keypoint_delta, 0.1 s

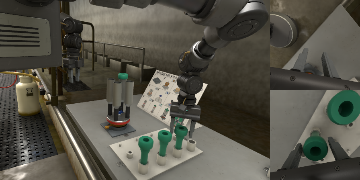R 213 349 614, 0 100 0, -98 0 21, 64. L -327 246 944, 0 100 0, 45 0 89, 35. Base. Camera 460, 2 29 96, 100 -7 0

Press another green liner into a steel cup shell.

R500500500 L500500500 B500500500
